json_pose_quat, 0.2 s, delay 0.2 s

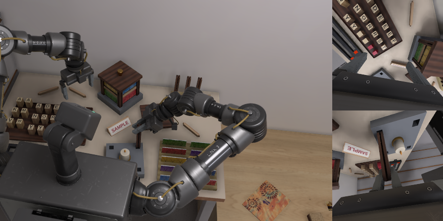R 436 -113 148, -17 69 -71, -97 -24 1, 17. L 540 150 201, 0 0 -100, 78 -62 0, 110. Base. Camera -410 -260 1266, 65 3 -76, 15 -98 10
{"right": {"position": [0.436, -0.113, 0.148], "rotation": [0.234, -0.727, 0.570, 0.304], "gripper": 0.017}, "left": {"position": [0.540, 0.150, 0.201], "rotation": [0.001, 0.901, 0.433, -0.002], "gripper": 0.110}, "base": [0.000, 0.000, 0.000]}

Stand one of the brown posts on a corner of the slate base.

{"right": {"position": [0.436, -0.113, 0.130], "gripper": 0.000}}
